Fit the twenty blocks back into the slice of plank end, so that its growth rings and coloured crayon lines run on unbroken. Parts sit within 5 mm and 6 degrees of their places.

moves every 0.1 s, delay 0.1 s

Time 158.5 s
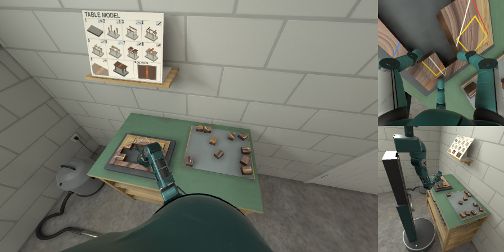C549 R446687343505593536594483531081t500449652i540523652m456525652e490644271

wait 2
R500493500t500506500i496498500m505497500
R501486500t500511500m510494500
R505481502499502500500i496498500
R511481505497506500500t500505500i496498500m504497500
R522487510494511500500t500502500i496498500m503498500
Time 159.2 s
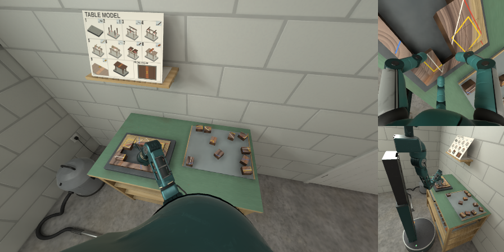C549 R449680344507594533595484526064t500460652i535520652m465520653e490643273

R534496514491517501500t500509498i488493497m511493497
R548501519488524502500t500502500i498499500m503498500
R558502521487529502500t500499500i502501500m499501500
R565501521487531503500t500496501
R567500519487532503500i503502501
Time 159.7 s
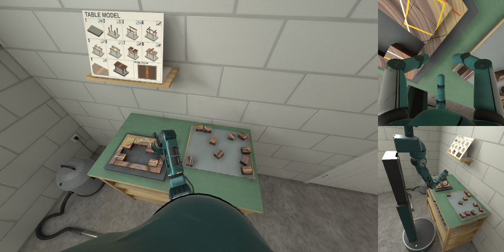C549 R473680352512599510599489489059t500462652i533519652m468519652e496640282

R568499518488533504500
R568498516490533504500
R569497514492533505500
R569497512493533505500
R569498509493533505500
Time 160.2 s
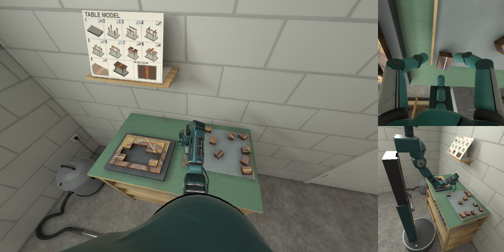C549 R507679359501599487578491438061t500461652i534520653m467519652e511635291

R570499506494532505500
R570501502496532504500
R568504499497531503500
R560507496497528503500
R549509494497523502500
